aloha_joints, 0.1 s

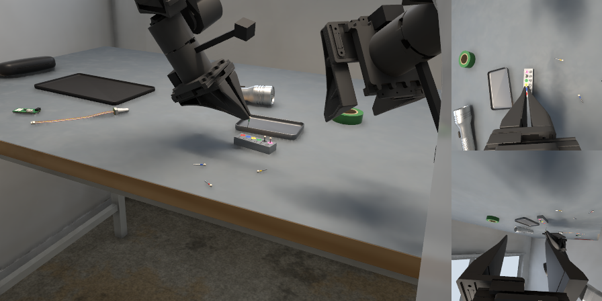R joints 15 49 63 21 57 -28, 630 -68 911, 45 68 -57, -84 54 -2, 75. L joints 8 61 50 45 69 108, 645 121 863, 33 -41 -85, -94 -16 -29, 3. Camera 101 -252 1085, 73 55 -40, 61 -79 3
[0.131, 1.065, 0.872, 0.779, 1.200, 1.879, 0.04, 0.264, 0.861, 1.097, 0.363, 0.999, -0.495, 1.00]

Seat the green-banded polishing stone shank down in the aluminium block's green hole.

[0.116, 1.140, 0.846, 0.680, 1.078, 1.909, 0.02, 0.264, 0.861, 1.097, 0.363, 0.999, -0.495, 1.00]
